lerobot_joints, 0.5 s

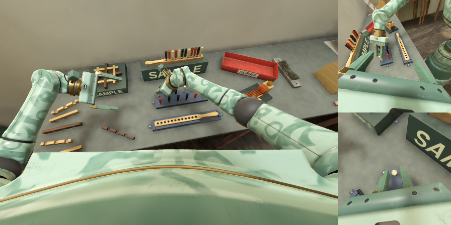R joints 46 6 -65 58 -136 51 -40, 524 50 85, 28 54 -80, 91 -42 3, 30. L joints 9 41 -9 100 130 -94 110, 391 208 241, 8 -89 -44, -92 11 -38, 110. Torso joints 511. Camera 85 0 677, 45 -1 -90, -1 -100 0
{"right_j1.pos": 46.0, "right_j2.pos": 6.1, "right_j3.pos": -65.3, "right_j4.pos": 57.6, "right_j5.pos": -135.9, "right_j6.pos": 50.9, "right_j7.pos": -40.3, "right_grip.pos": 27, "left_j1.pos": 9.2, "left_j2.pos": 40.5, "left_j3.pos": -8.9, "left_j4.pos": 100.0, "left_j5.pos": 130.2, "left_j6.pos": -93.5, "left_j7.pos": 109.6, "left_grip.pos": 100, "t1.pos": 510.6}

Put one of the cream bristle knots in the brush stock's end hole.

{"right_j1.pos": 45.3, "right_j2.pos": 3.9, "right_j3.pos": -64.9, "right_j4.pos": 51.2, "right_j5.pos": -131.7, "right_j6.pos": 47.9, "right_j7.pos": -46.4, "right_grip.pos": 27, "left_j1.pos": 9.2, "left_j2.pos": 40.5, "left_j3.pos": -8.8, "left_j4.pos": 100.0, "left_j5.pos": 130.3, "left_j6.pos": -93.6, "left_j7.pos": 109.5, "left_grip.pos": 100, "t1.pos": 510.6}
